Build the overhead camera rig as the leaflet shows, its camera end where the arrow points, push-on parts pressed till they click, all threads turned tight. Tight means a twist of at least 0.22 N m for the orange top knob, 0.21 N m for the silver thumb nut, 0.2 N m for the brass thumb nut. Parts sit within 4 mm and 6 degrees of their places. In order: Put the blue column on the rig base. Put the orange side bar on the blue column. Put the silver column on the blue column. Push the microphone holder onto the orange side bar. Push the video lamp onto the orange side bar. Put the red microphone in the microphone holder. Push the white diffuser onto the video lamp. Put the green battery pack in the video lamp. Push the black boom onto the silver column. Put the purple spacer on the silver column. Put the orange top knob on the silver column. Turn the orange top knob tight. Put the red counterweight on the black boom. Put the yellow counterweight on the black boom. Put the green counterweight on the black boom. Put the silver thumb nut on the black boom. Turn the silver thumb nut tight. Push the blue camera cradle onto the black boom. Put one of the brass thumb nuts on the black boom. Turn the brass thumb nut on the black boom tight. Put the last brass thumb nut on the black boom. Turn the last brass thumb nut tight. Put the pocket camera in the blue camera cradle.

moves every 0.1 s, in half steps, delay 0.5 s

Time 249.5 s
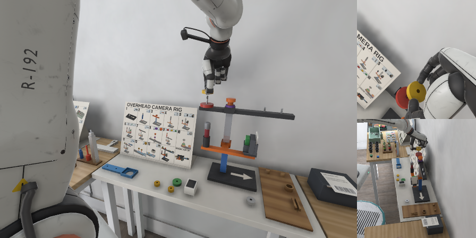C519 R528525417500600501510499599023t523536655i524596656m509564589r486561580l469560572e469457299

hold
hold
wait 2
R503500500497500500500
R504504502
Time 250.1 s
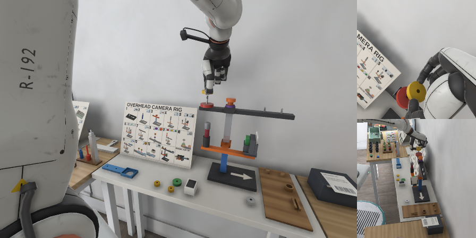C519 R528525417500600501511499599023t523536655i524596656m509564589r486561580l469560572e469457298

R503508500497500500500
R500508497
R500506497
R500506497
R500506497
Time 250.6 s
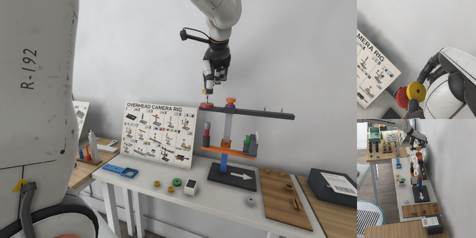C519 R528525417500600500511500599023t523536655i524596656m509564589r486561580l469560572e469457299

R499508496
R499508496
R500508497
R499508498t502518493
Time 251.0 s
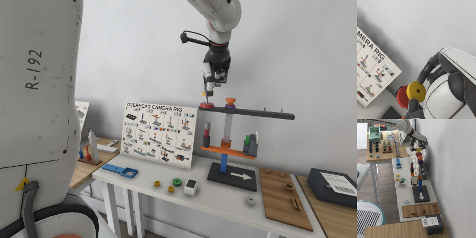C519 R528527418501600499511501599023t523536655i524596656m509564589r486561580l469560572e470457300

R499508498
R500510497
R500510497
R500508497
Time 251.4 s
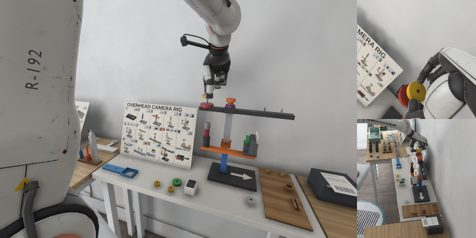C519 R528530417501600499511501599023t523536655i524596656m509564589r486561580l469560572e470457300

R499506498
R499508496
R499508496
R500506497
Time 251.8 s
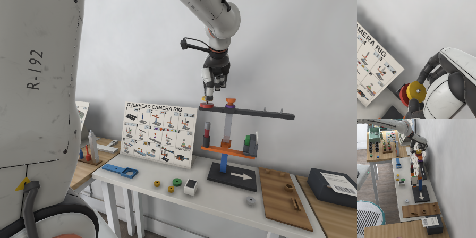C519 R528532417500600499511501599023t523536655i524596656m509564589r486561580l469560572e470457300

R499504498
R499504498
R500502497
R500504497
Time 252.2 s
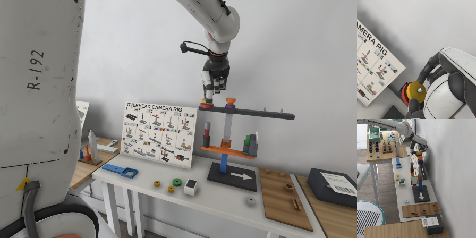C519 R528535417500600499511501599023t523536655i524596656m509564589r486561580l469560572e470457300

R500506497
R500508497
R500498497500500500500
hold
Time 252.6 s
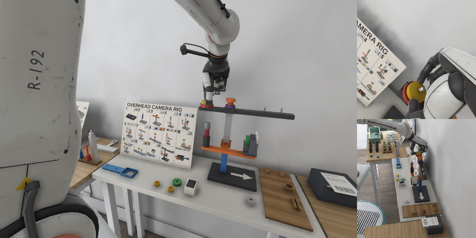C519 R528536418501600499511501599023t523536655i524596656m509564589r486561580l469560572e470457300

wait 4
R500500497t501514495i501490497
Rt500505498i500496499
R500496497t500499500i500501500
R500492497t500499500
R500486497t500498500i500502500
R498478497t500498500i500502500
R495472494500498500500t499495504i499505504m500499503r500499502l500499502
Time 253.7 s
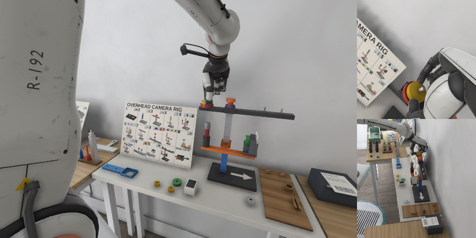C519 R528536418501600500511500599023t523536655i524596656m509564589r486561580l469560572e470457300

R489470489500496500500t498496504i498505505m500499508r500500505l500500504
R469480473500492500500m500499508r500499506l500498505
R449496458500486500500t499499502m500500509r500499504l502497508
R434516445500482500500t500500501m500499508r500496506l501498505
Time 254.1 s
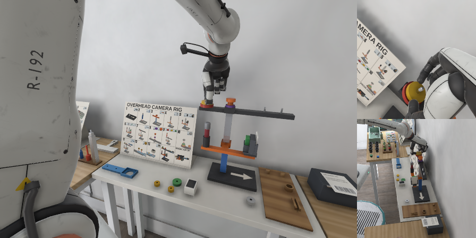C519 R528535417501600499511500599026t523534655i524598656m509564589r486561580l469560572e470457300

R427530440498480501500t501500501m500499507r500497507
R423538438500478503500t501500500r500498505l500500502
R426542441500478503500m500500502r500500503
R434554445498482501500r500500502l501500502
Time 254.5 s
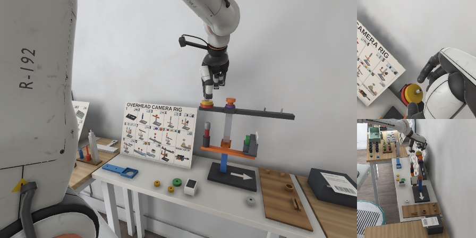C519 R525530415501600500507500600033t521529659i522603661m509563596r486561584l468559576e468456297

R443570453498484501500l501499502
R462586468500488503500
R479598483498494504500
R492602493
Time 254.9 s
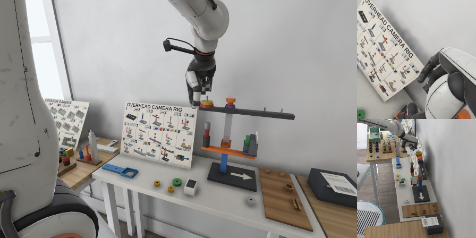C519 R510535403501600501493500600032t522529660i522604661m509562604r486557592l469557581e459454285

R498604497
R500602497
R500604497502500499500
R500604497
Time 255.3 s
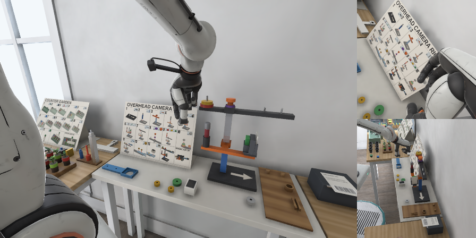C519 R498550394501600501481499598032t522529660i522603661m509562605r486557594l470556584e455454279

R502602499
R502602499
R500600497
R500584497
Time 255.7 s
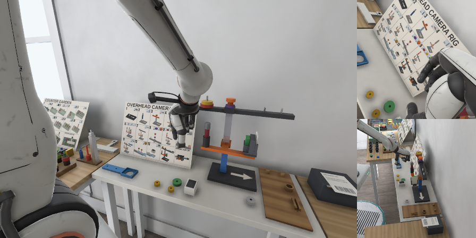C519 R497572393500600499480500598032t522529660i522603661m509562605r486557594l470556584e460455287

R502562499
R502542499
R502528499
R499514498
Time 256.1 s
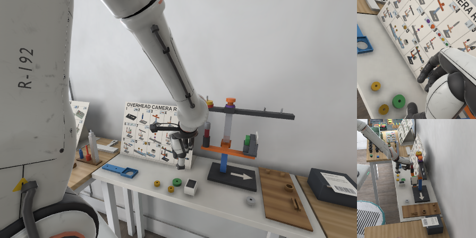C519 R497594393500600499480501598032t522529660i522603661m509562605r486557594l470556584e469457300

hold
hold
hold
R502498499
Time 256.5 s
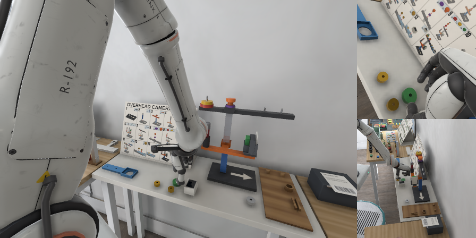C519 R497609393500600500480500598032t522529660i522603661m509562605r486557594l470556584e476461310

R502500499t501503495i501498495
R501512502t500503499i500498499
R501526502501500502500t501508498i501493498m500500497r500501497l500500498
R500528500t500501500i500499499m500500501r500501500l501500500
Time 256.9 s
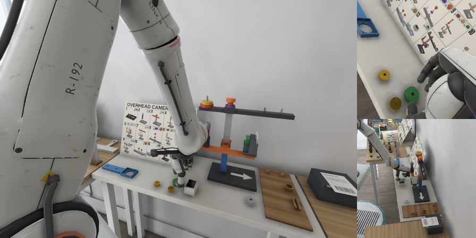C519 R497611393501600500480500598032t522529660i522603661m509562605r486557594l470556584e476462312

R502522499t500505499i501494497m500500498r500500498l501500498
R502516499t501509495i502491495m500500495r500500496l501501496
R500512497t501498498i500502500m500500501r500500501l500500501
Ri499506501
Rt500493500i498508502r500500503l500500503
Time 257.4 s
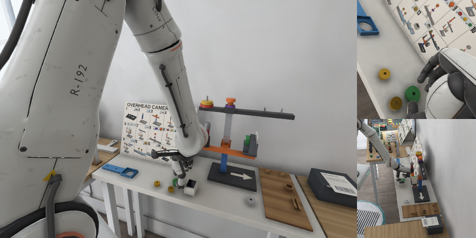C519 R497613393500600500480500598029t523532658i523602659m509562605r486557594l470556584e478463314

Rt500497500i499505501r500500501l500500501
R500500500
Rt501506500i500498501
Rt501508500i501496500
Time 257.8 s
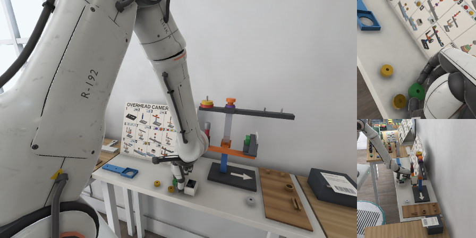C519 R497619393500600501480499598019t523538655i524594655m509562601r486557590l470556581e480465317

Ri501495500
Ri501495500
Rt499497500i500495500
Rt500499499i500498499
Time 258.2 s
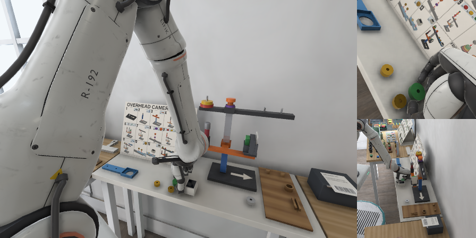C519 R497619393500600501481499598028t524532655i523601656m509562605r486557593l470556584e480465318

Rt500506497i501494497m500500496r500500497l501500498
Rt501512496i502490496m500499495r500500496l501501496
Rt501513496i502488496r500500496
R500488497t502514496i502487496m500500495r500500496l501501496
